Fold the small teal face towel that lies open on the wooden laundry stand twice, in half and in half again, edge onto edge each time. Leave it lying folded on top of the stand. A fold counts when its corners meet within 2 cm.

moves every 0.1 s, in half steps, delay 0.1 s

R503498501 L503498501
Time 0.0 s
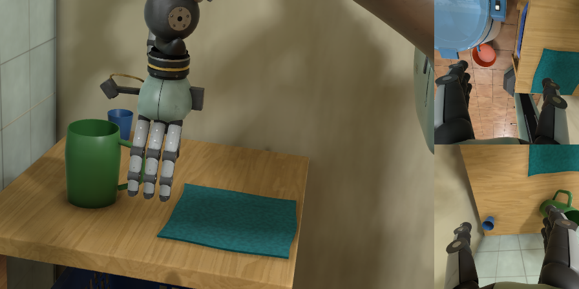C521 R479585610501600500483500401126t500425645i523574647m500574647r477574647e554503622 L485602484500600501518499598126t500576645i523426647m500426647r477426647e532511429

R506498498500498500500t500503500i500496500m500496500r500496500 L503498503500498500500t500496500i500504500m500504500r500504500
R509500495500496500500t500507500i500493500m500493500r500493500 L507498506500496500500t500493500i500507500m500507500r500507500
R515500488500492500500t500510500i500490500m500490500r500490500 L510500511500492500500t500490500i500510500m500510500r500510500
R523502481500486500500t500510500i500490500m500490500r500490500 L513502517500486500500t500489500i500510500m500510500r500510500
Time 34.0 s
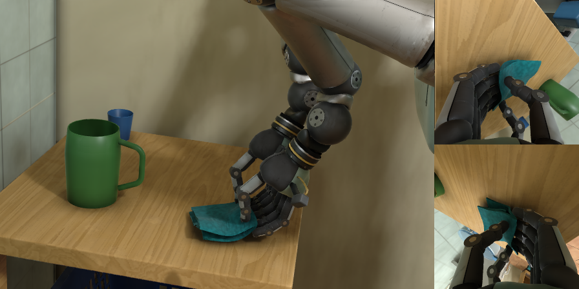C521 R523642547455587479588547504006t500495642i523519647m500519648r477519647e539536621 L525642528451587508414453481008t500504641i523480647m500479648r477482648e517527495

R504502500500502506500 L506502498498498507500e511500536
R511504500500504513500 L510504498496496512500e529500577
R516506503499504520500 L513506501494496519500e545504609
R518508502499504522500 L513504501495496521500e554516612
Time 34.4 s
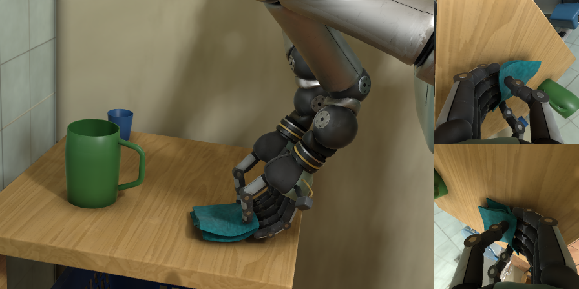C521 R524643547449584480585552502006t500495642i523519647m500519648r477519647e538537619 L526643528446584506417448481008t500504641i523480647m500479648r477482648e520527504

R516508503501504519500 L511504502495498517500
R513504500499504515500 L508500499497498510500
R508502497499502509500 L503500497500500504500
hold
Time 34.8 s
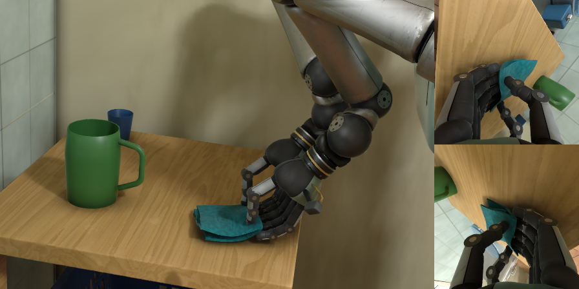C521 R526644547439577480578562499006t500495642i523519647m500519648r477518647e534542611 L528644528438578504423439481008t500504641i523479647m500479648r477482648e529531521

R502498499
hold
Rt500487503i500495499 Lt500513504i500505500r500503499
Rt500480504i500498499m500499498r500500499 L502498499t500521504i500503500m500503498r500500498e495506493
R502496499t500475503i500503499m500503498r500504499 L502496499t500526503i500498500m500499498r500495498e491508488
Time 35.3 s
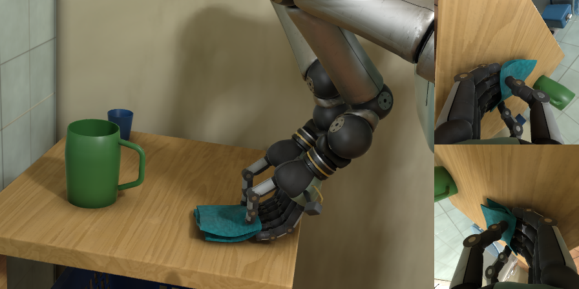C521 R526644547438576481578563499009t500491643i523518647m500518647r477518647e534543610 L528644528437578504423439482011t500509643i523481647m500480647r477483648e529531522

R501492497503500497500t500476502i500508500m500508500r500509500 L502496499499500496500t500525501i500492500m500493499r500490499e489494481
R501490497504500492500t500487500i500511500m500511500r500511500 L502494499499500492500t500514500i500489500m500489500r500488500e488478473
R508492497502500489500t500492499i500512500m500512500r500512500 L506492498500502489500t500508500i500488500m500488501r500488501
R513492500501498487500t500493500i500512500m500512500r500512500 L515492499502502489500t500506500i500488500m500488501r500489501
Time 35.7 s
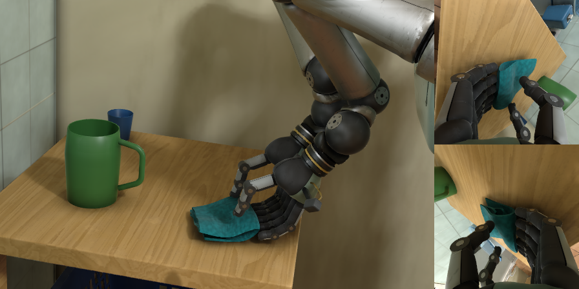C521 R526643547440578482579561500037t500469645i523524647m500524647r477525647e534541610 L528643528439580503421441482039t500532645i523476647m500476646r477475646e527530519

R522490501501498487500t500491500i500512500m500512500r500512500 L524492502501502487500t500508500i500488500m500488500r500489500
R530490502502498489500t500489500i500512500m500512500r500512500 L529492504501502487500t500510500i500488500m500488500r500489500
R535490502503498486500t500492500r500508500 L533490503501502487500i500492500
R533484503503498484500 L533484503501502485500
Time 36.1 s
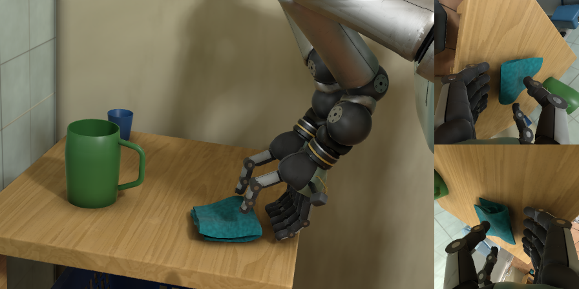C521 R531642548449584482586552502063t500459645i523539647m500539646r477540647e535537612 L533642529448586505415450483064t500541645i523460647m500460647r477460647e524526512

R529472502502498482500 L531474503500504483500
R522460502504498482500 L524462502501504480500
R507438502505498479500e530432529 L509440495501502478500
R491420503505498475500e544426543 L491422488499502475500
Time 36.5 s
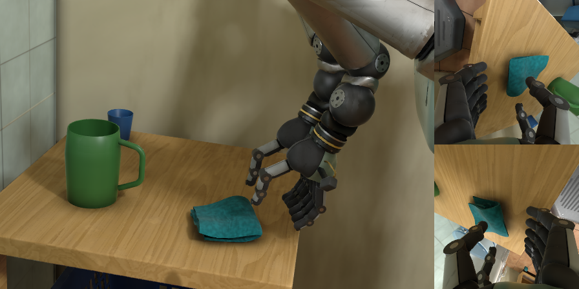C521 R537635549462591483592540505069t500456645i523542647m500542646r477543647e538530615 L539635529460592507409462485070t500544645i523458647m500457647r477457647e522520502

R469418507509496473500e545436547 L473420480498504473500
R449426512511496472500e538450533 L454428474496504472500
R431438515512498474500 L439440467494502472500
R425448517511500477500 L431450464493500475500
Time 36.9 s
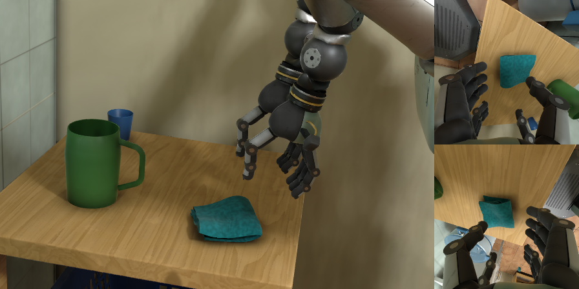C521 R529619551480597489597521509069t500456645i523543647m500542646r477543647e546516623 L531619525479598505403480488070t500544645i523458647m500457647r477457647e521509469

R423458518511500479500 L429460463492500477500
R432468517511500483500 L436470466491502482500
R448478511508500488500 L452478473493502488500e509496478
R467486508506500493500 L468486484495500493500e504494494
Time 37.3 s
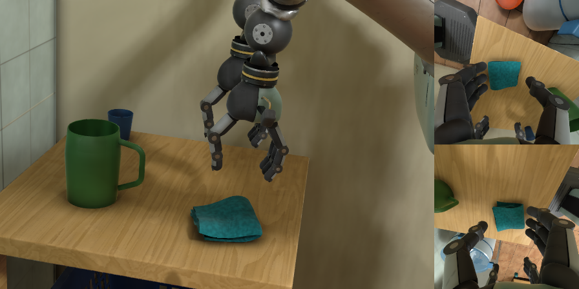C521 R513611555494600497599506510069t500456645i523543647m500542646r477543647e547512620 L517611517495600500401495489070t500544645i523458647m500457647r477457647e524509450

R487494505 L487494494e501498502
R497498503502500499500
L503498501500500500500
L502498499
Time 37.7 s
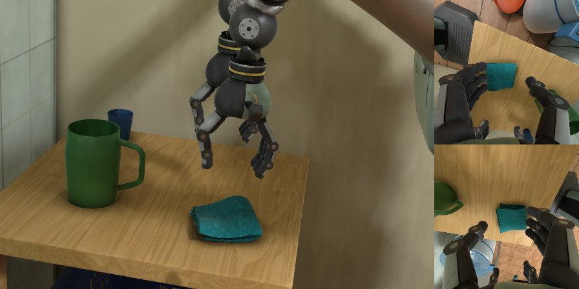C521 R510610555497600499599503510069t500456645i523543647m500542646r477543647e546511617 L514610516497600498401497489070t500544645i523458647m500457647r477457647e525508449

hold
hold
hold
R515510494496500500500 L514510508502500499500
R531524491491500499500 L528524517508500499500
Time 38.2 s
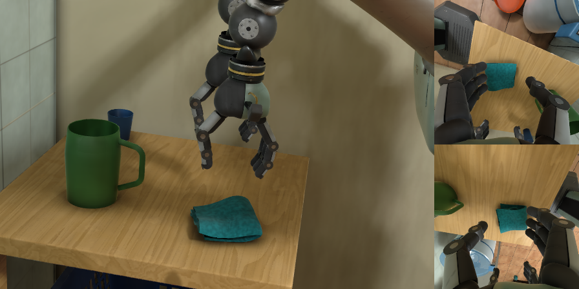C521 R510610555497600499599503510069t500456645i523543647m500542646r477543647e546511617 L514610515497600499401497489070t500544645i523458647m500457647r477457647e525508449

R546544487488498496500e496528525 L544544526513500500500
R559558480485498495500 L555558533517500500500
R564568478485498495500 L560566535519500499500
R559570480486498497500 L555568533517498500500
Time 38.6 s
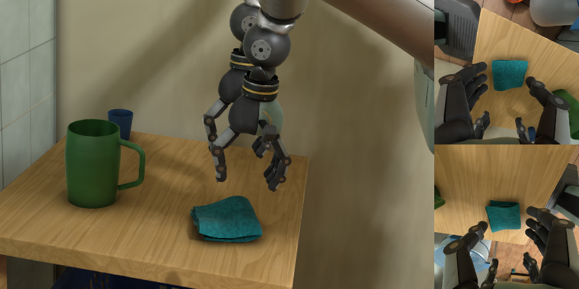C521 R519619552499600491599502511069t500456645i523543647m500542646r477543647e545517621 L522619521497600507401498489070t500545645i523458647m500457647r477457647e521514449

R549570482489498498500 L546570528513500500500e474554527
R539566485493500498500 L536566523508500499500e476548528
R527550492496500500500 L524550512504500500500
R518534497 L517534505
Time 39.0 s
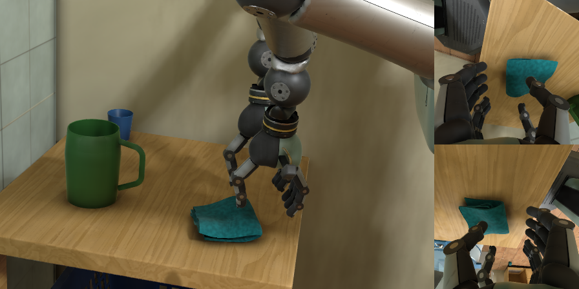C521 R529634548502599483599500511069t500456645i523543647m500542646r477543647e542528624 L532634527498599516401500488070t500545645i523458647m500457647r477457647e515525454

R517526505 L518526502
R519522506 L520522503
R519522506 L519522506
R517522505 L517522505
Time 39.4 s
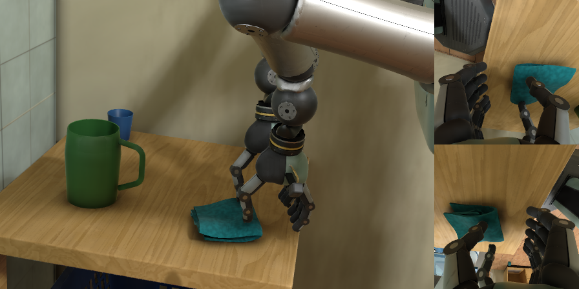C521 R533641548502598482599501512069t500456645i523543647m500542646r477543647e541533625 L536641528498598517401500488070t500545645i523458647m500457647r477457647e513531457

R512520504 L511520502
R509516501 L509516501500502500500
R504510500
L502502499
